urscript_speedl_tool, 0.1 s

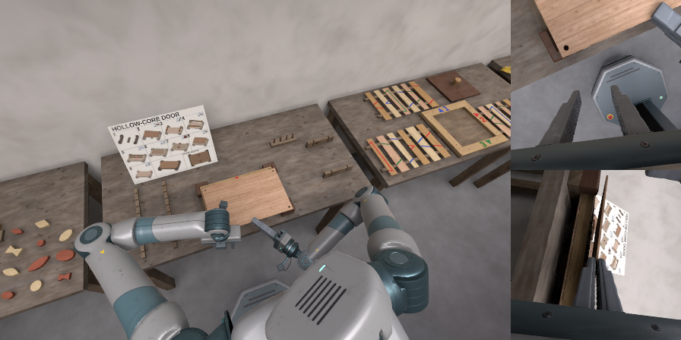R 16 1011 360, -78 2 62, -1 -100 2, 4. L -99 955 244, 0 100 0, 100 0 7, 49. Base. Camera 1904, 2 85 52, 100 -2 0

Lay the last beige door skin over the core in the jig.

speedl(in_tool([-0.002, -0.028, 0.004, 0.00, 0.00, 0.00]), a=5) # right
rq_move(255) # right
speedl(in_tool([0.000, 0.000, 0.000, 0.00, 0.00, 0.00]), a=5) # left
rq_move(157) # left
set_base([0.000, 0.000, 0.00])
